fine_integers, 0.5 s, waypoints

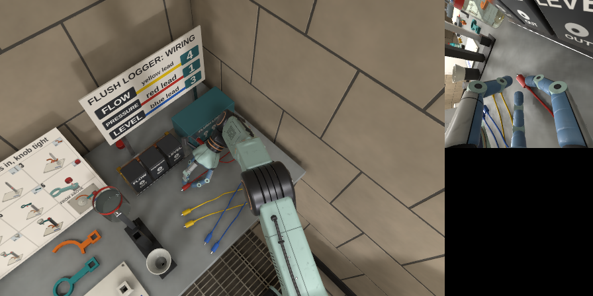R 562 -132 36, 5 77 -64, -4 -64 -77, 26, tips 0 -21 146, 18 11 146, -18 10 146. Base. Camera 200 61 995, 34 -33 -88, -72 -70 -1
56245,-13174,3646,-22640,753,-381,2588,0,-2109,14638,1812,1051,14639,-1817,1008,14646,0,0,0

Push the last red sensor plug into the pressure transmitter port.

56273,-12074,1697,-22652,758,-387,2589,0,-2035,14578,1806,1037,14636,-1837,1028,14657,16,-4,2
